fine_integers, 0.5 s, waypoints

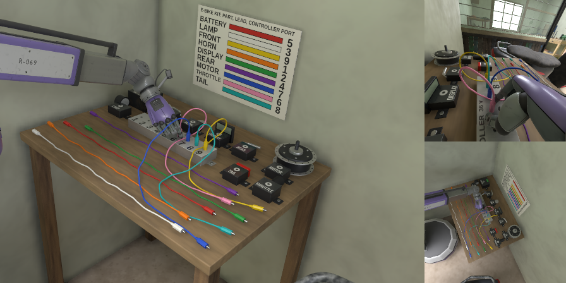R 689 23 51, 45 -21 -87, -37 -93 3, 8, tips 15 29 122, 15 66 123, 6 36 86, -9 31 78, -18 32 69. Base. Camera -42 -892 663, 61 63 -48, 75 -66 9
68933,2287,5076,28683,-5367,7553,771,1539,2856,12157,1513,6645,12275,619,3609,8619,-869,3126,7760,-1820,3212,6900,0,0,0

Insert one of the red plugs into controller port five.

65574,3864,6834,28685,-5368,7560,527,1499,3026,12208,1526,6462,12242,614,3611,8646,-854,3154,7826,-1830,3233,7112,39,-64,6
